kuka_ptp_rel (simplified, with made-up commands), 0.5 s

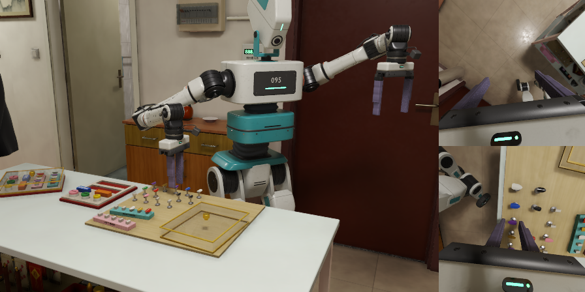R joints -47 47 51 134 67 -105 -28, 205 -458 50, 0 0 -100, 59 -81 0, 38. L joints 124 34 -111 75 -63 97 -143, 521 235 313, 0 0 -100, 0 -100 0, 128. Torso joints 358. Base. Camera 1497 -923 538, -87 43 -25, 44 90 0

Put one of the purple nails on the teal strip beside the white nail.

R: PTP_REL {A1 -0.36, A2 -0.32, A3 -1.85, A4 -0.69, A5 -1.55, A6 1.79, A7 -1.23}
R: GRIP(22.0)
